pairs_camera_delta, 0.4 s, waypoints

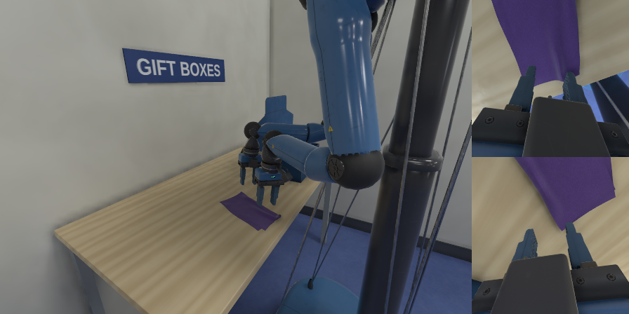R 55 107 959, -7 96 27, -96 1 -27, 45. L 110 160 790, -7 95 31, 96 -2 28, 43. Base. Camera 471, -4 -95 -31

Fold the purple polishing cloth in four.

R: position x=+13 y=+2 z=-30 rotation rx=+1.9 ry=+22.3 rz=+3.6 | L: position x=-61 y=+0 z=-13 rotation rx=+4.2 ry=+22.1 rz=+4.3 | base forward=+0 left=+0 turn_left=+0.0
